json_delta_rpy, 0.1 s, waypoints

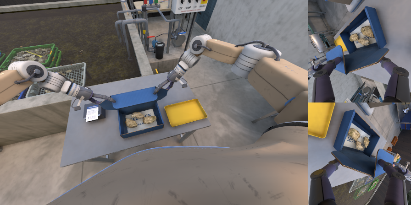R 436 -155 226, -13 64 -75, -37 67 64, 92, tips 0 -54 146, 0 55 147. L 438 149 227, -13 -65 -75, 37 67 -65, 92, tips 0 54 146, 0 -54 146. Base. Camera 83 -18 720, 50 -14 -85, -26 -97 0

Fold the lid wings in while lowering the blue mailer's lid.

{"right": {"position": {"x": -9.4, "y": 6.4, "z": -9.6}, "rotation": {"roll": 10.9, "pitch": 7.1, "yaw": -5.3}, "grip": 0.68, "thumb": {"thumb_x": 0.0, "thumb_y": 4.2, "thumb_z": -0.1}, "index": {"index_x": 0.0, "index_y": -4.0, "index_z": 0.0}}, "left": {"position": {"x": -10.7, "y": -5.4, "z": -9.1}, "rotation": {"roll": -10.2, "pitch": 7.0, "yaw": 4.9}, "grip": 0.71, "thumb": {"thumb_x": 0.0, "thumb_y": -1.0, "thumb_z": 0.3}, "index": {"index_x": 0.0, "index_y": 1.3, "index_z": 0.1}}, "base": {"forward": 0.5, "left": 0.0, "turn_left": 0.0}}
